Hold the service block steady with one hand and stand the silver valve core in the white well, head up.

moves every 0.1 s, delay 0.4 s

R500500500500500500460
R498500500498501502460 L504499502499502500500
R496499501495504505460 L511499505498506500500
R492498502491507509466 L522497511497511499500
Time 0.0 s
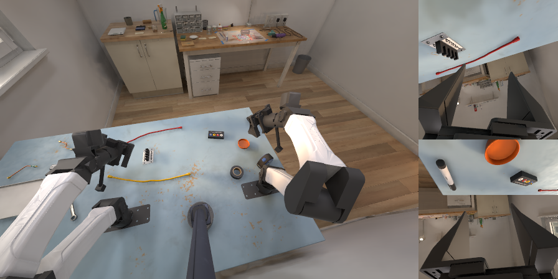C554 R554630363460566564418506442075 L399633328489564576406468514075

R487497502486511514500 L532497516496516499500
R484498501482514517500 L540497520494519499500
R481499500479516518500 L545497523494522498500
R479500499477518519500 L548498525494523498500
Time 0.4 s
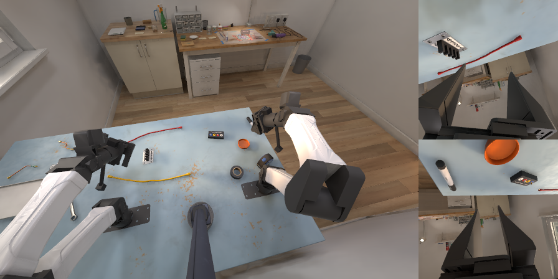C554 R553629364459566563417501444016 L403633330494566575407468520075

R479500499476519519500 L549498525494523498500
R479501499475520518500 L551499525495524498500
R479502500475521517500 L553499526496524497500
R478503500475521516500 L554501527496524497500
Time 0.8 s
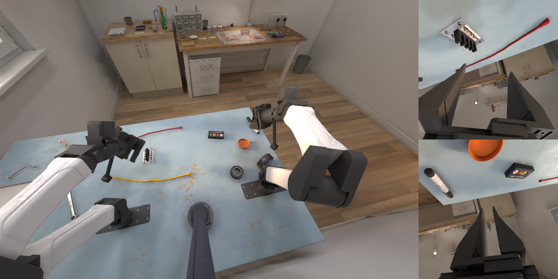C554 R549629366456569557413482454016 L414632336508570571412471538075

R478503500474522516500 L555501528497524497500
R479503501474522515500 L556502529497524496500
R479504501474523514500 L556503529497524496500
R479504501474523513500 L556504529497525495500
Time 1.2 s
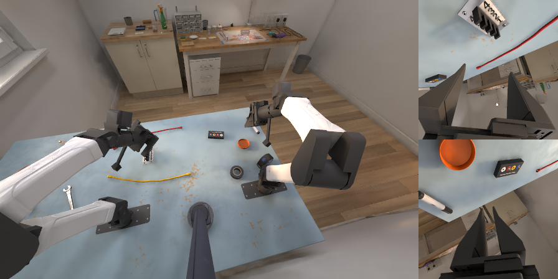C554 R543629366453574548412460474016 L429633343525574562423476559075

R478505501474523512500 L556504529497525495500
R478505502474523511500 L556506527497525494500
R479506503474523510500 L555507525497525494500
R479506503474524509500 L554510523496526494500
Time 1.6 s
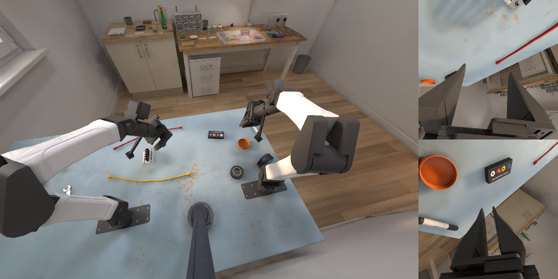C554 R536631367450577539416446501016 L445635352540576551437482576075

R479506504474524508500 L553510521495526495500
R480507504474524507500 L551511518495526495500
R480508504474525506500 L548513514494526494500
R481509504474525505500 L545516511493526494500
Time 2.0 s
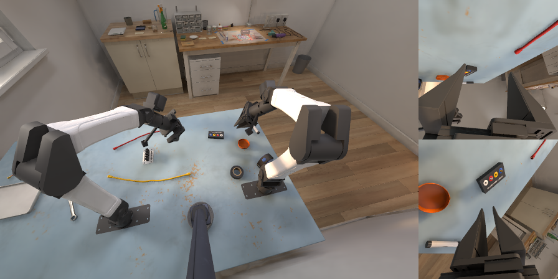C554 R530632368449580530424441529016 L461637362554575539455487588075

R481509504474525504500 L543518509493526494500
R482510505474525503500 L538517507493525494500
R483511505474525502500 L531516503493523494500
R484512505474526501500 L524513500493519495500
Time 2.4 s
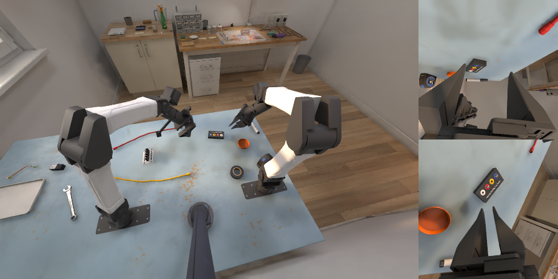C554 R523635369449583521436447556016 L476640370564573523476491597075

R485512504474526500500 L517511496494516496500
R486512504474526499500
R487512503474526499500 L505505492
R489512503475525498500 L502503492497505499500
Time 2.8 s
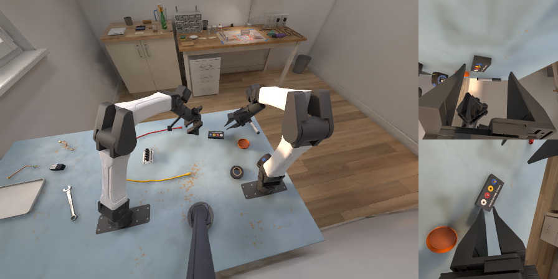C554 R518638370449585512452461578016 L487645376571570506496495600075

R491512502478523497500
R493510501481519497500
R496508501485516497500
R498506501
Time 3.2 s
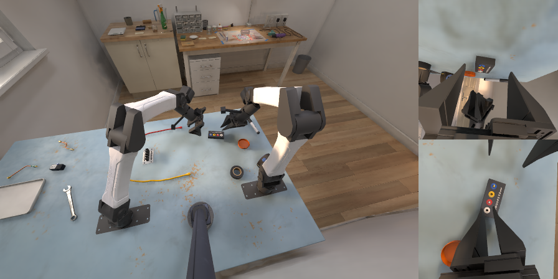C554 R513642371451587502470481593016 L489646375573568498504498600075

R499504501493508498500
hold
hold
R501502500 L502501498499501499495
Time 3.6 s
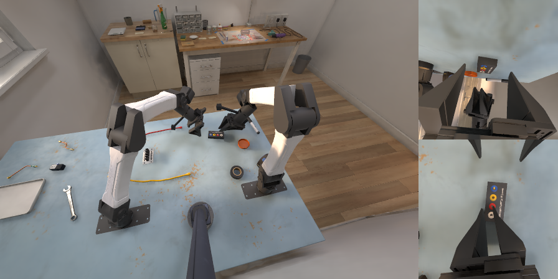C554 R511644371452588496484496599016 L489646374573568497505499600075

R500505501499502498500 L507502498498500498500
R499508503499503496500 L514504498497500497500
R497513504499504495500 L524507498497500495500
R496517506499506493500 L531509499497500493500
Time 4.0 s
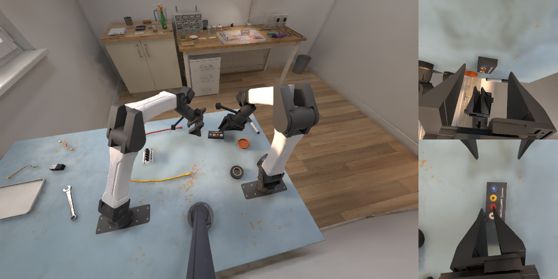C554 R511644371452588495488499599016 L489646374573568497505499600070

R497519507499506493500 L532510499497499492500
R498519508500506494500 L530510501498499493500
R499516508500505495500 L525507502499499494500
R500513506 L520506502
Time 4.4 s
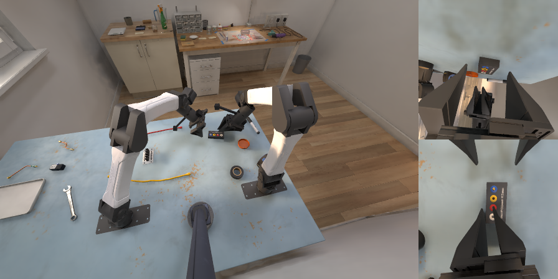C554 R510647371455589495489501599016 L494649373574567495506501600070

R500509505501503498500 L514503503
L509500503
hold
R500502503
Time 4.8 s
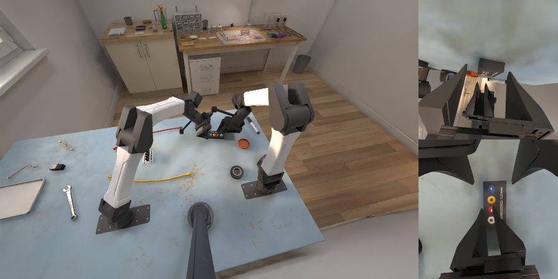C554 R509651372459591495494502600016 L501652373577563494505503600070

L503500501500500498492
R501504502 L501501503500500499500
R502506501500501500500 L499503505501500499492
R502507501
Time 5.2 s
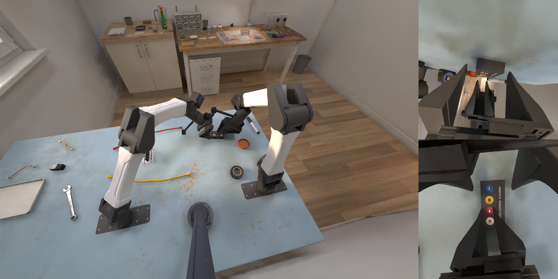C554 R509652373459591496495502600016 L503652373578563495505503600070

R501508501 L500502503501500499492
R500507502 L500502502
R500506502 L500503501500500500492
R500505502 L500504501
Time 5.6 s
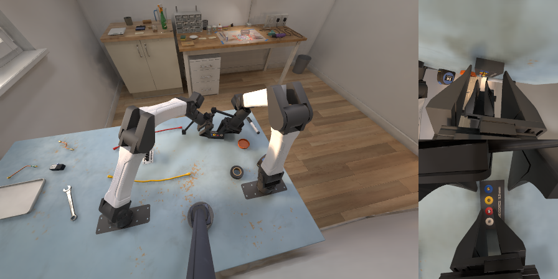C554 R510653373459591496495502600016 L502653374578562495504502600055

L500505502500500500492
hold
L500504502501500500492
hold
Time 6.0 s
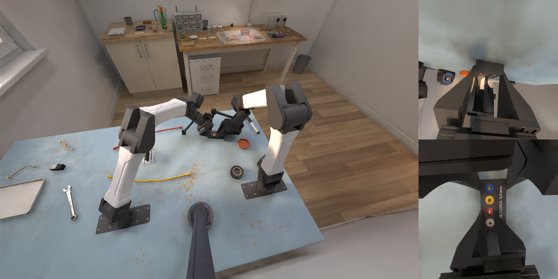C554 R510655373459591496495502600016 L502653374578562495504503600043

L500504502
R500502501500501500484
hold
hold
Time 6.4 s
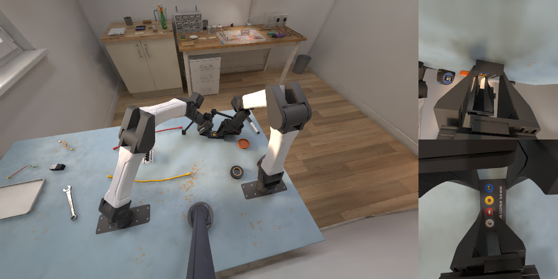C554 R510655373459591496495502600016 L502653374578562495505503600043

R501502501
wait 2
R501497501
R502493501
R502488501
R502485500
R502485499
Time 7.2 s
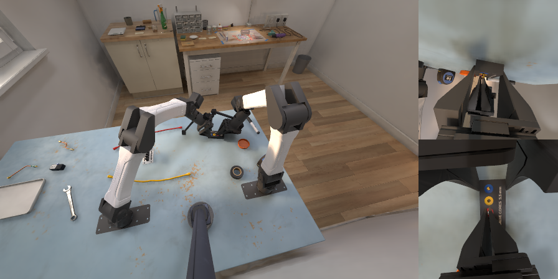C554 R509655373459591497495502600004 L502653374579562494505503600043

R503487499
R507490497499502499500
R510494496499503499500
R513498497500504499500
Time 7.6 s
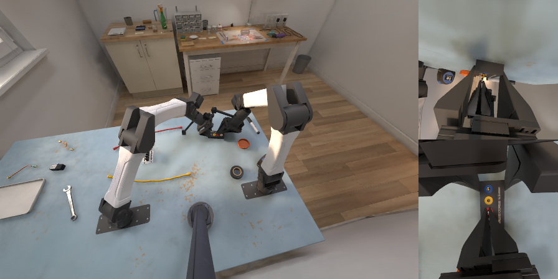C554 R510651374458591497496501600004 L502653374579562494505503600043

R514503499500504500500
R512505500501504500500
R508505502501503500500
R504504502
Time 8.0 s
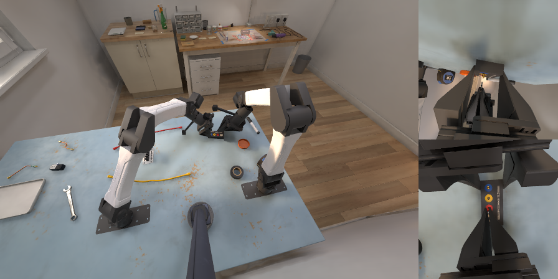C554 R512649373458591498498501600004 L502653374579561494505503600043

R501504503501501500500
hold
hold
hold
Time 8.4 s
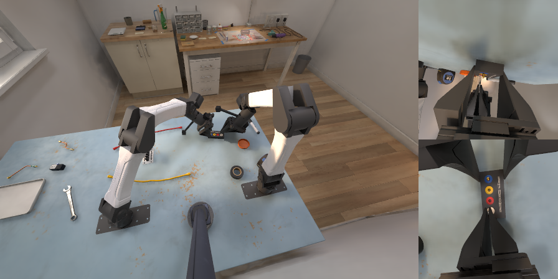C554 R515650373459591499501502600004 L502653374579561494505503600043

hold
R500503501
R499504501500500500500
R499505500
R499505501
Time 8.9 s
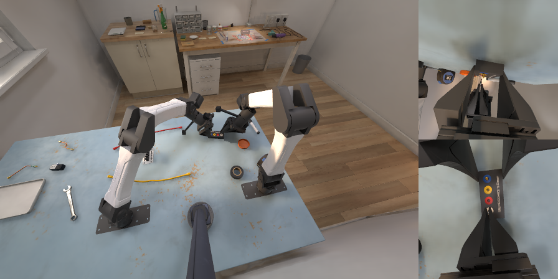C554 R515651373458591499501501600004 L502653374579561495505503600043

R499505501
R499506501
R500506501
R500507501
R500507501
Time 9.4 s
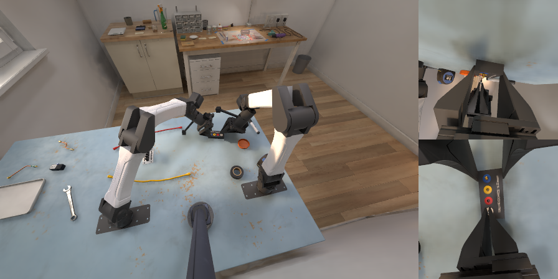C554 R514652373458591499501502600004 L502653374579561495505503600043

R500507501
R500505502501500500500
hold
R500502502
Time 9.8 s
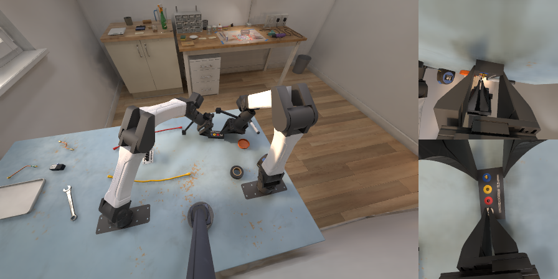C554 R514654373458591499501502600004 L502653374579561495505503600043

hold
R500502501500500500511
hold
hold
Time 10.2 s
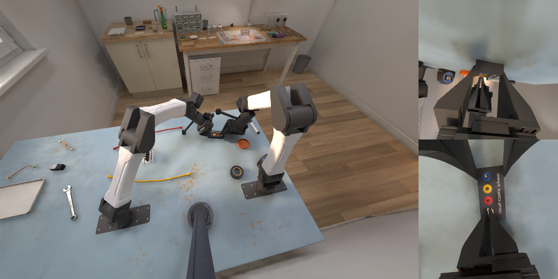C554 R514655373458591499501501600004 L502653374579561495505503600043

hold
hold
hold
R500500500
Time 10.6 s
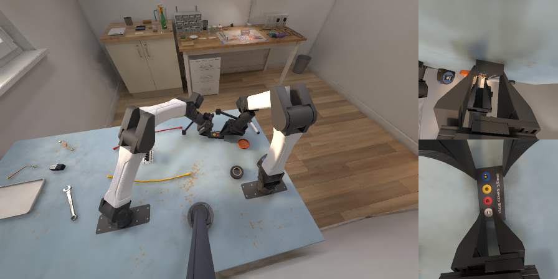C554 R514655373458591499501501600015 L502653374579561495505502600043

R500496500
R501490499
R503484499500501499500
R505480499
R507481497499502499500
R509483496499503499500
R508488495
R506493496
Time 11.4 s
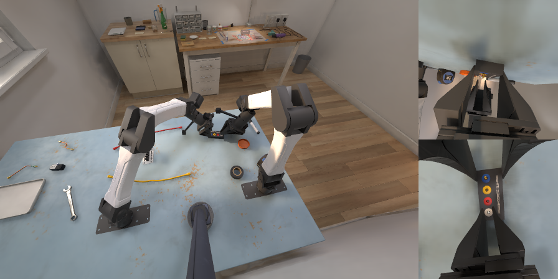C554 R514651374458591501501500600015 L502653374579561495505502600043

hold
hold
R503496499500501499500 L499505502500499501527
R504492500502502500500
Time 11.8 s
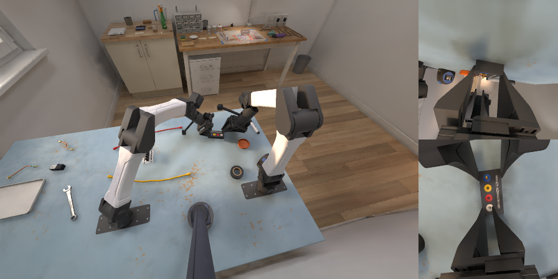C554 R516647373458591501503500600015 L502653374579561495505502600043

R507486499505503500500 L499504502
R510482497507504501500 L499502502
R513480495508505501500 L495496502
R514480494508505501500 L490488501
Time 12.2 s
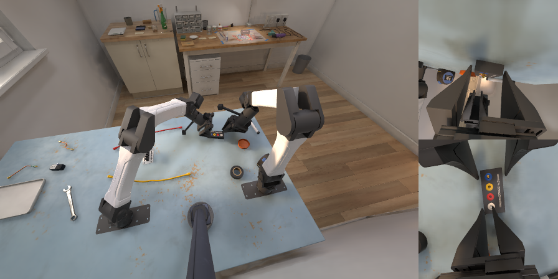C554 R517645373458591502504499600015 L502653374579562495505503600070

R515481493508506501500 L480475499501500501500
R516482492508506500500 L471463496
R516485491508506500500 L465460493
R515488492507506500500 L464465490
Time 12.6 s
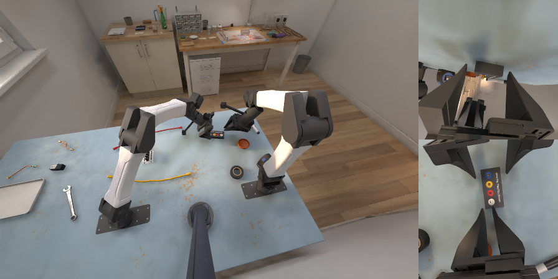C554 R521639371457589511508491599015 L501652375579562495504503600070

R514492493506506500500 L467472486
R512494494505505500500 L472478486
R508496497 L481485487
L489491490
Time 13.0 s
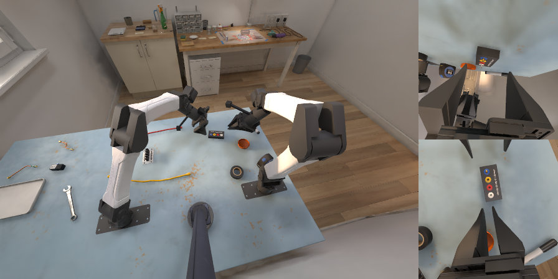C554 R525635368457588520513484598015 L493642375579562498503499600070

hold
hold
hold
hold
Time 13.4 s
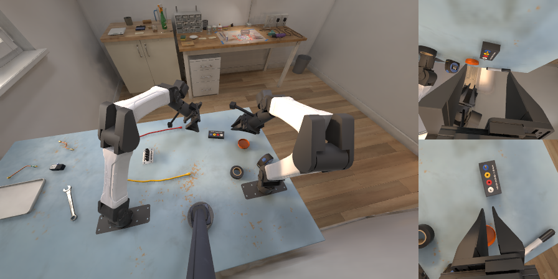C554 R527633366457587525517480597015 L486636373578563497503501600070

hold
hold
hold
hold
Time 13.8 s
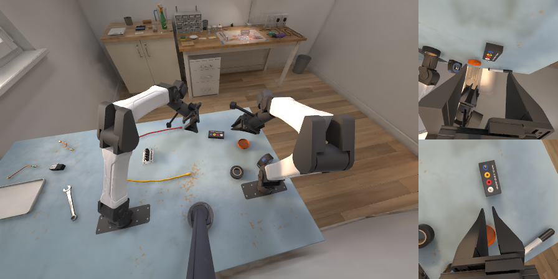C554 R527633366457587525517480597015 L485636372578563496504502600070

hold
hold
hold
hold
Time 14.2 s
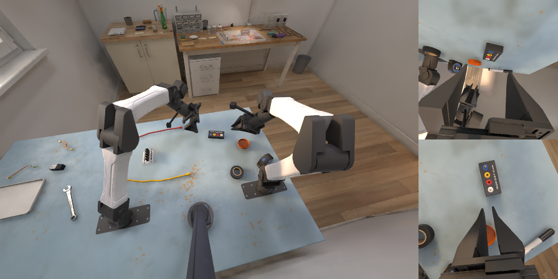C554 R527633366457587525517480597015 L485636372578563496504502600070

hold
hold
hold
hold
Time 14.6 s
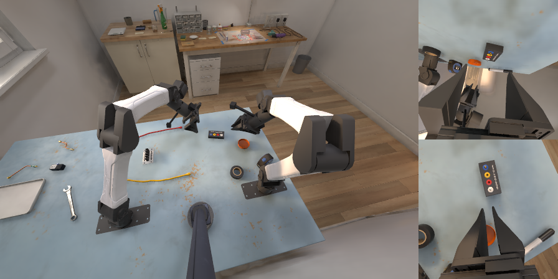C554 R527633366457587525517480597015 L485636372578563496504502600070

done
